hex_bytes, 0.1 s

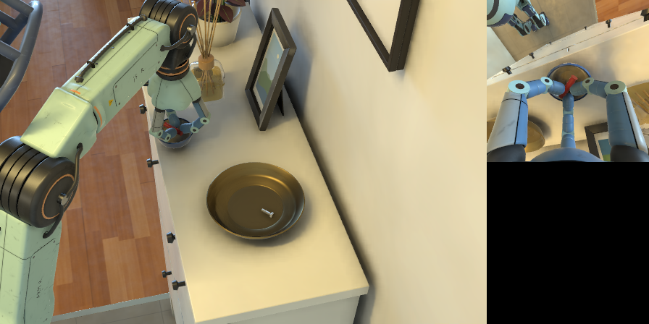R -114 935 929, 0 100 0, 60 0 80, 10, tips 0 -14 132, 10 6 131, -11 7 132. Camera 964, 1 74 67, 100 -1 0

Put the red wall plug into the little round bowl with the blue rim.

800800800800800800FFF800800800800800800800800800
